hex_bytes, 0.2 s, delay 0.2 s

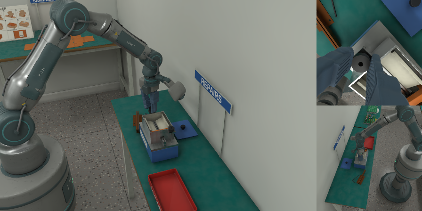R -49 742 1159, 0 100 0, 73 0 -69, 24. Base. Camera 898, -2 53 85, 100 3 0

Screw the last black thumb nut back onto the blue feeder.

8388008028097FB460917800800800
